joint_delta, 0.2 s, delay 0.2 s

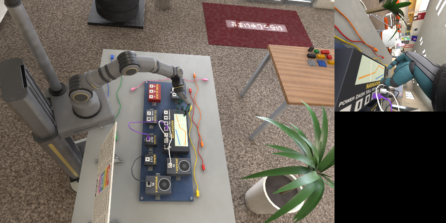R joints 11 53 12 78 107 -76 -97, 522 -198 127, -46 -44 -77, 50 -85 18, 19, tips 12 18 104, 13 61 105, 6 36 62. Torso joints 580. Base. Camera 89 -705 1184, 29 44 -85, 91 -40 11

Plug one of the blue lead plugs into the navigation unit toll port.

R354431511657431512724501t500500500m500500500 B500500500
